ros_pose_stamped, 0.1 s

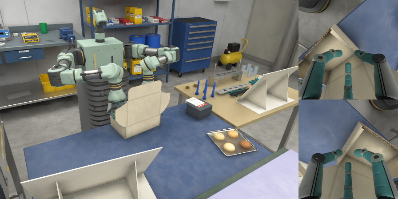R 568 -109 103, 18 2 -98, -10 99 0, 36, tips 0 -26 147, 22 13 146, -22 13 147. L 545 95 104, 17 0 -98, 9 100 2, 35, tips 0 26 147, 22 -13 147, -22 -13 146. Base. Camera 1528 -531 764, -75 47 -47, 51 86 4
right_pose: {position: {x: 0.5677, y: -0.1092, z: 0.1030}, orientation: {x: -0.050, y: 0.994, z: 0.005, w: 0.092}}
right_gripper: {position: 0.0355}
right_thumb: {thumb_x: 0.0000, thumb_y: -0.0257, thumb_z: 0.1469}
right_index: {index_x: 0.0224, index_y: 0.0126, index_z: 0.1465}
right_middle: {middle_x: -0.0224, middle_y: 0.0129, middle_z: 0.1468}
left_pose: {position: {x: 0.5451, y: 0.0955, z: 0.1040}, orientation: {x: 0.048, y: 0.995, z: 0.006, w: 0.087}}
left_gripper: {position: 0.0355}
left_thumb: {thumb_x: 0.0000, thumb_y: 0.0260, thumb_z: 0.1465}
left_index: {index_x: 0.0225, index_y: -0.0128, index_z: 0.1468}
left_middle: {middle_x: -0.0219, middle_y: -0.0127, middle_z: 0.1464}
base: {forward: 0.0000, left: 0.0000, turn_left: 0.000}

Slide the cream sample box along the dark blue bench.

right_pose: {position: {x: 0.5677, y: -0.1105, z: 0.0887}, orientation: {x: -0.054, y: 0.993, z: 0.006, w: 0.104}}
right_gripper: {position: 0.0361}
right_thumb: {thumb_x: 0.0000, thumb_y: -0.0259, thumb_z: 0.1470}
right_index: {index_x: 0.0230, index_y: 0.0125, index_z: 0.1468}
right_middle: {middle_x: -0.0229, middle_y: 0.0131, middle_z: 0.1471}
left_pose: {position: {x: 0.5452, y: 0.1045, z: 0.0887}, orientation: {x: -0.048, y: 0.993, z: 0.006, w: 0.105}}
left_gripper: {position: 0.0362}
left_thumb: {thumb_x: 0.0000, thumb_y: 0.0264, thumb_z: 0.1466}
left_index: {index_x: 0.0229, index_y: -0.0129, index_z: 0.1469}
left_middle: {middle_x: -0.0223, middle_y: -0.0129, middle_z: 0.1465}
